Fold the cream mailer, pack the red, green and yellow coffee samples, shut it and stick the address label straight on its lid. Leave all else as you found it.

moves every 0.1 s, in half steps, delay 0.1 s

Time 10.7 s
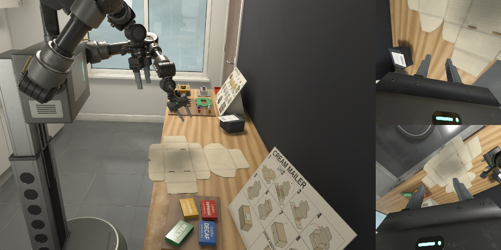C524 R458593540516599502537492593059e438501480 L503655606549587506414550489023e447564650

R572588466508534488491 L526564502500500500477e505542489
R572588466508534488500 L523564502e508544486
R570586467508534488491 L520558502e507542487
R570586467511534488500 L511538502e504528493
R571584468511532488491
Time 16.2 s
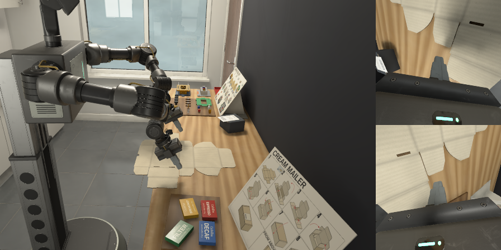C524 R496674518550587501587450501000e469580466 L495674613550587500413550499000e441577661

hold
R496498499 L496498499
R496500499 L497498497
hold
hold
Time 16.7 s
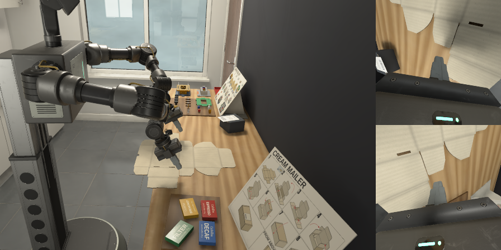C524 R495674517550587501587450501000e469580465 L495674613550587500413550499000e441577661

hold
hold
R507504501514500505500 L487504479486498500517
R514508502530500509500 L475508457473494502528
R518506501536498509500e473516406 L469508449466492504500
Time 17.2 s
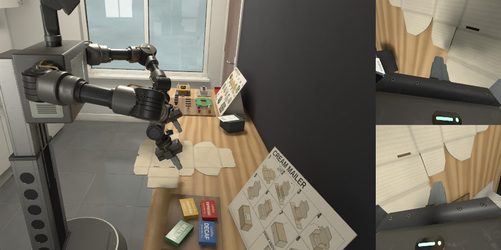C524 R496675518548588506588452498000e468580463 L493674610549587495413549494000e440578662

R518504501537498507500e469520413 L468506446466492504534
R519504504538498509500e466524419 L469508449465492503500
R520504505538498509500e467524430 L470508450465492503517
R520504505538498509500 L469508452466492504500
R521504504538498509500 L470506447466494504511
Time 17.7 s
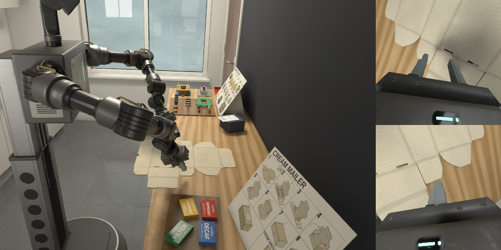C524 R502676519540583539592464483000e459587439 L484677595548583470413540471051e434588669

R520504502538498509500 L471506449465494503500
R518502501537498507500 L471504449465492503511
R518502501537498507500 L470504453466492504500
R518502501537498507500 L470504450466492504511e476546508
R518502501537498507500 L470506450465492503500e476548505
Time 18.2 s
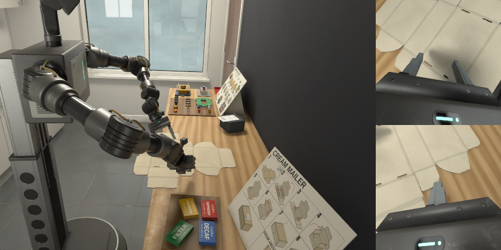C524 R507677519533568565594478475000e452596431 L476678581548572449414525455084e427600672

R518500501537498510500 L470506450465492503511
R521500501537498510500 L470504450465494503500
R520500502537500507500 L471502451465494503506
R518500501536500509500 L472502454466492504500
R517500499534498507500 L473504456469492504500
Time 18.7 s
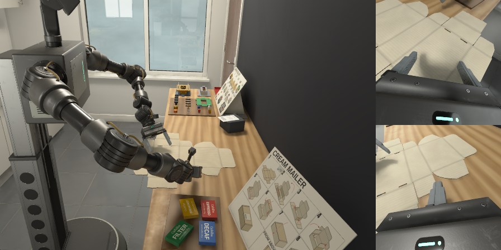C524 R512677519527545585596496471000e448607432 L468679568550554432417506444101e420614672

R510500498521498504500 L483502471480496501500
L494500489492498500500
L499498499
hold
hold
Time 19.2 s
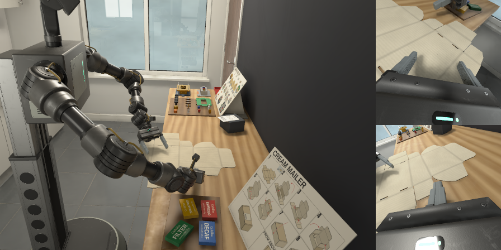C524 R513677519526538589596500472000e448611434 L466679564551548429419500442101e418619671

hold
R501500501
L501500501
R501500501
hold
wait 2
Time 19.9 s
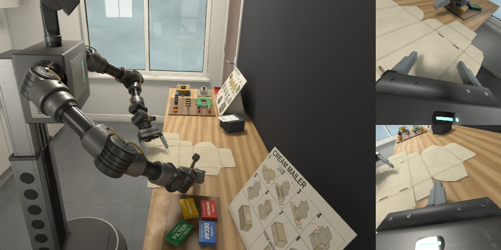C524 R514677519526538589596500472000e448611434 L466679564551548429419500442101e418619671

L505516494500500494500
L511530491500498486500
L508526491501498476500
L503512497500500467500
L499506501502500463500
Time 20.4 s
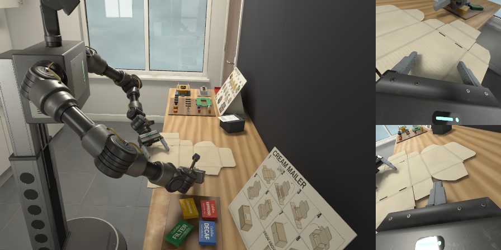C524 R514677519526538589596500472000e448611434 L468684563558540429420512442101e414627667

L497504503503498465500
L497504503502498469500
R502500504501500501500 L499506501502500472500e485524484
R505500532506492500500 L500506500502500483500
R508500565507484498500 L501506501
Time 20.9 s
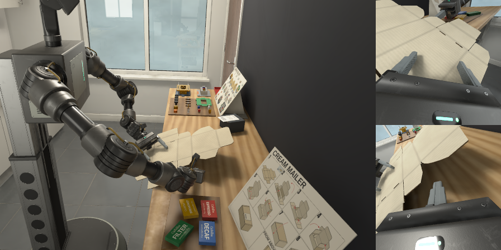C524 R514677522524536590597500474000e449612436 L467684563566523429426533442101e409634664

R504500589504480498500
R500498591500482500500
R498498561500490500500 L503506503502498510500
L504506501501498520500
R501502499500500500500 L504506498502500524500
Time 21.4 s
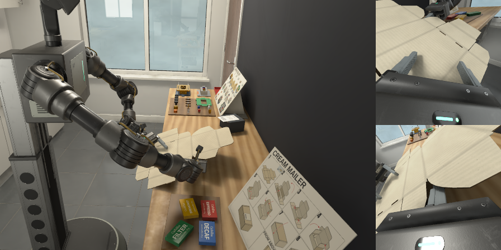C524 R514677539513534593599500486000e455614450 L467684563565527429424528441101e410633665

L503506500504500525500
L503508503501500525500
L502508504501500525500
L500510503501500525500
R500498500 L501512501501500528500
